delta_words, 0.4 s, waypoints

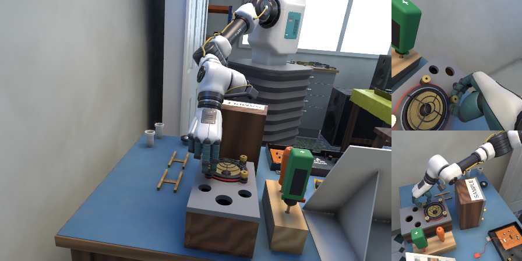R 55 316 579, 0 100 1, -11 1 -99, 18, tips 15 31 124, 24 64 126, 6 64 125, -10 41 61, -22 40 55. Base. Camera 456, 2 36 93, 100 -7 0

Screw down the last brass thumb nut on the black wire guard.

R left 1 near 1 ccw 28 open 1t500500500i500500500m500500500r500499504l501499503 B500500500
